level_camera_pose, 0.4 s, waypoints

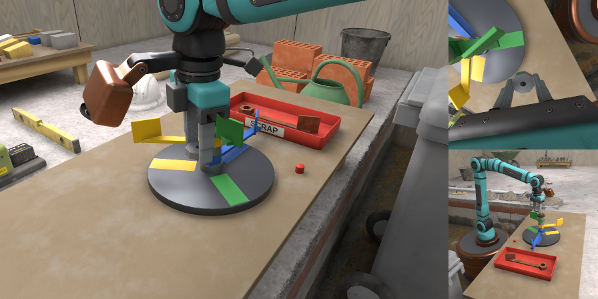R -33 269 461, 0 100 0, 50 0 -87, 40. Base. Camera 618, 2 50 86, 100 -3 0
R492567365500600500550500413040 B500500500

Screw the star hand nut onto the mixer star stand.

R494546387500600500599500485030
